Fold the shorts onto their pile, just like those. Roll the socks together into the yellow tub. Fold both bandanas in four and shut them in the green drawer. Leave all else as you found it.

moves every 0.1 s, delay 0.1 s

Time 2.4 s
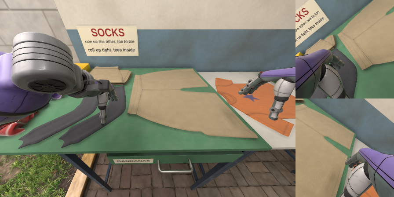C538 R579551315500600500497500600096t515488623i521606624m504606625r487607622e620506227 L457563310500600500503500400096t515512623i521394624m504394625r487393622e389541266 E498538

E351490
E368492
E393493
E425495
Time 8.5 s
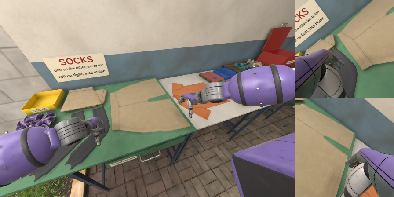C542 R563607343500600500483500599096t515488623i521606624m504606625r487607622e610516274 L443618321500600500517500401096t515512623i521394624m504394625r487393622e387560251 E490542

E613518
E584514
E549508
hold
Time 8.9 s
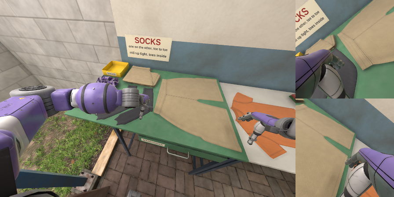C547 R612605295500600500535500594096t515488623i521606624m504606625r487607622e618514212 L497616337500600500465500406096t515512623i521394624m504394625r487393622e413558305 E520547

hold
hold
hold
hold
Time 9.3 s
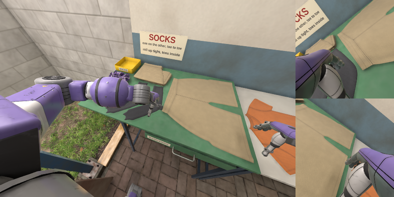C548 R617605286500600500543500590096t515488623i521606624m504606625r487607622e616514202 L506616337500600500457500410096t515512623i521394624m504394625r487393622e420558312 E525548

hold
E502500
E517501
E545502
E579503
E609504
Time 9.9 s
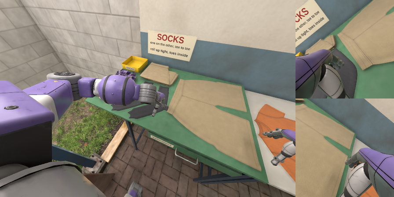C548 R623605273500600500552500585096t515488623i521606624m504606625r487607622e613514190 L517616335500600500448500415096t515512623i521394624m504394625r487393622e429558319 E531548

E629504
E634505
E626504
E603504
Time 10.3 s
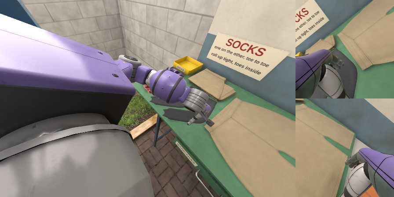C549 R627604202500600500589500546096t515488623i521606624m504606625r487607622e575513136 L569615310500600500411500454096t515512623i521394624m504394625r487393622e486558342 E562549

E569502
hold
hold
hold
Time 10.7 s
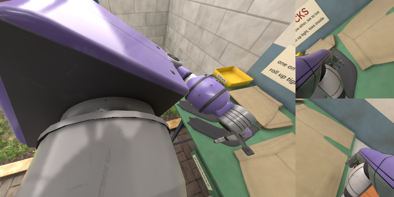C550 R613604165500600500598500518096t515488623i521606624m504606625r487607622e544513117 L590615285500600500402500482096t515512623i521394624m504394625r487393622e519557341 E580550

hold
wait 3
R500499500 L500499500
hold
R500499500e497504498 L501499500e502504502
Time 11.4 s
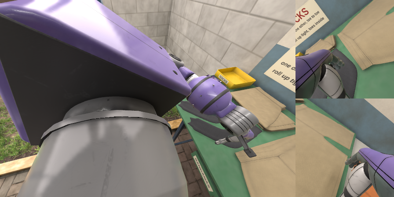C550 R613604164500600500599500517096t515488623i521606624m504606625r487607622e543513117 L590615284500600500401500483096t515512623i521394624m504394625r487393622e520557341 E580550

Re496508496 Le503508503
Re494510495 Le503510504
R501497500e494510495 L500497500e503509504
R500499500e493513495 Le504512504
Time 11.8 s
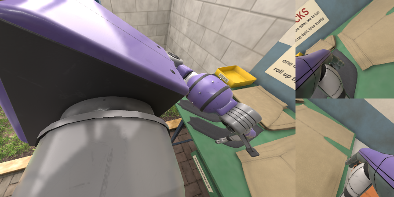C550 R610599163500600500599500517096t515488623i521606624m504606625r487607622e539511115 L588610284500600500401500483096t515512623i521394624m504394625r487393622e519555341 E580550

Re492516495 Le505513504
Re492518495 Le505514504
Re492518495 Le505514503
Re493518496 Le505514503
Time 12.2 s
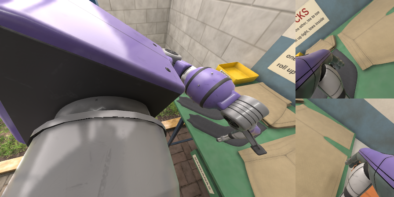C550 R607590163500600500599500517096t515488623i521606624m504606625r487607622e533509112 L584601283500600500401500483096t515512623i521394624m504394625r487393622e517552342 E580550

Re493518497 Le506513503
Re493519497 Le506514503
R500500500e494520497 Le506515502
Re494519498 L500500500e506514502
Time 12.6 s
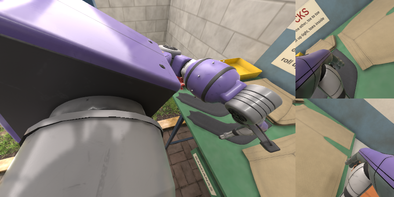C550 R604580163500600500599500517096t515488623i521606624m504606625r487607622e526508110 L581592283500600500401500483096t515512623i521394624m504394625r487393622e517549343 E580550

Re495519498 Le506514501
R500500500e496517499 Le506513501
Re497516499 Le507512501
Re497515500 L500501500e506512501
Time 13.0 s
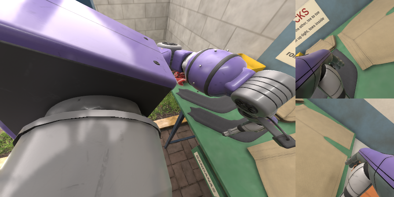C550 R602571162500600500599500517096t515488623i521606624m504606625r487607622e522507109 L579583283500600500401500483096t515512623i521394624m504394625r487393622e517546343 E580550

Re498512500 Le505510500
R500501500e499508500 Le504508500
Re499506500 Le503505500
L500501500
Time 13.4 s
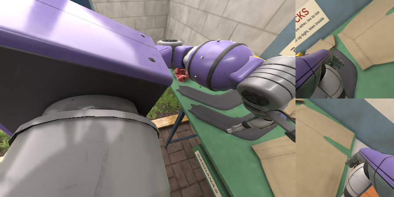C550 R600565162500600500599500517096t515488623i521606624m504606625r487607622e520506108 L578577282500600500401500483096t515512623i521394624m504394625r487393622e518544343 E580550

Re500503500 Le502503500
hold
hold
hold
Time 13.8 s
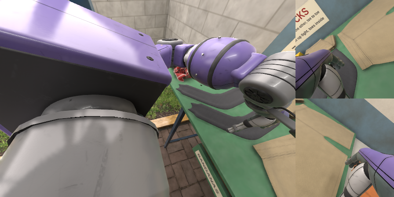C550 R600564162500600500599500517096t515488623i521606624m504606625r487607622e519506108 L578575282500600500401500483096t515512623i521394624m504394625r487393622e518544343 E580550

hold
E497501
E481505
E455511
E423518
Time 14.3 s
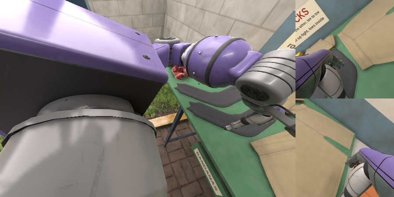C550 R603564166500600500598500521096t515488623i521606624m504606625r487607622e524506110 L575575286500600500402500479096t515512623i521394624m504394625r487393622e513543344 E578551

E393525
E367531
E351535
E345536
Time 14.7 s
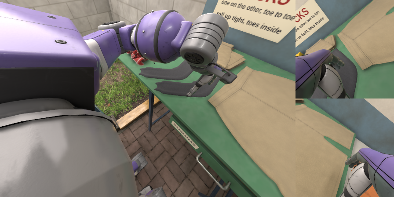C557 R620561222500600500578500563096t515488623i521606624m504606625r487607622e576504136 L542573317500600500422500437096t515512623i521394624m504394625r487393622e460541341 E551557

E348536
E362532
E384527
E413520
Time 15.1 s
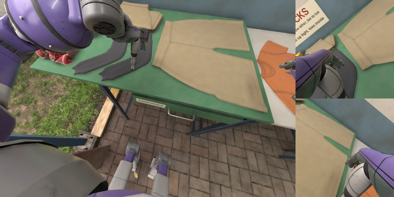C565 R601559301500600500524500597096t515488623i521606624m504606625r487607622e617501205 L482570329500600500476500403096t515512623i521394624m504394625r487393622e402539299 E514565

E447512
hold
hold
hold
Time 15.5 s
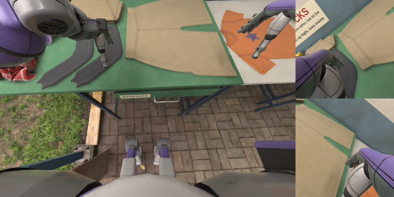C568 R582558325500600500500500600096t515488623i521606624m504606625r487607622e621501236 L459569323500600500500500400096t515512623i521394624m504394625r487393622e389538275 E500569

hold
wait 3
B505498501
B515493502
B528488503
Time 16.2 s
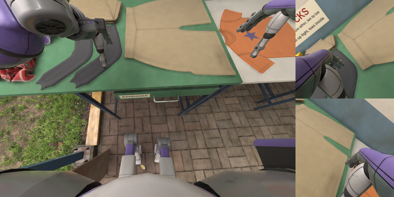C568 R582558325500600500500500600096t515488623i521606624m504606625r487607622e621501237 L459569323500600500500500400096t515512623i521394624m504394625r487393622e389538275 E500569

B539484504
B547480506
B553477507
B556476507
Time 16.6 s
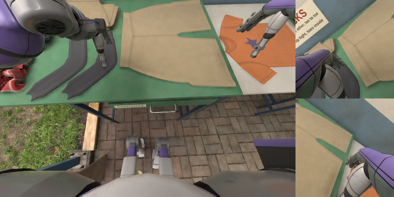C568 R582558325500600500500500600096t515488623i521606624m504606625r487607622e621501237 L459569323500600500500500400096t515512623i521394624m504394625r487393622e389538275 E500569

B557476507
B557476507
B554477507
B547480506
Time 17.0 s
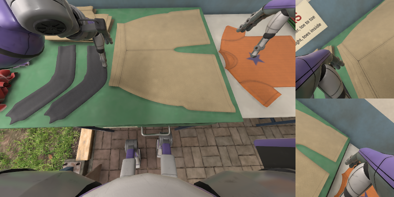C569 R582558325500600500500500600096t515488623i521606624m504606625r487607622e621501237 L459569323500600500500500400096t515512623i521394624m504394625r487393622e389538275 E500569

B538484505
B529488503
B518493502
hold
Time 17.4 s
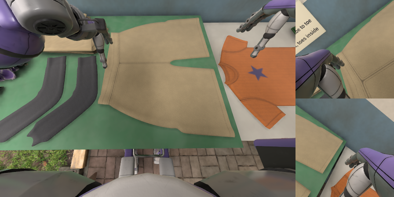C569 R581558325500600500500500600096t515488623i521606624m504606625r487607622e620500236 L459570323500600499500499400096t515512623i521394624m504394625r487393622e389538274 E500569

hold
hold
hold
hold
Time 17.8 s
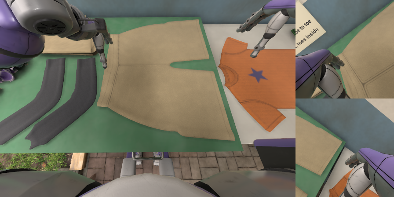C568 R582558325500600500500500600096t515488623i521606624m504606625r487607622e621501237 L459569323500600500500500400096t515512623i521394624m504394625r487393622e389538275 E500569

hold
hold
hold
hold
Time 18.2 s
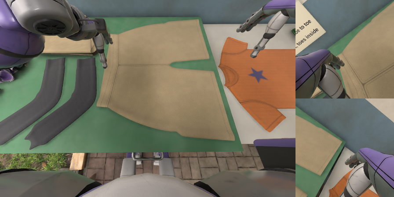C569 R582558325500600500500500600096t515488623i521606624m504606625r487607622e621501236 L459569323500600500500500400096t515512623i521394624m504394625r487393622e389538275 E500569

E500498
E500482
E500460
E500444
E500450
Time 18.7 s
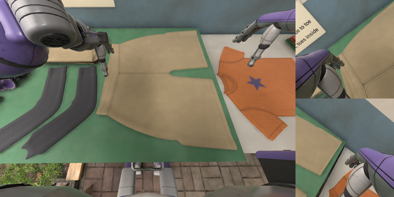C563 R582560323500600500500500600096t515488623i521606624m504606625r487607622e621502234 L459571321500600500500500400096t515512623i521394624m504394625r487393622e389539273 E500563

hold
hold
hold
hold
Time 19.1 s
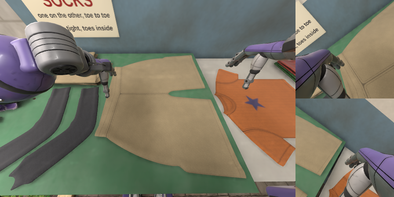C555 R582562321500600500500500600096t515488623i521606624m504606625r487607622e621504232 L459573319500600500500500400096t515512623i521394624m504394625r487393622e389542271 E500555

hold
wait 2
Re502509501
Re505522501
Re506529501
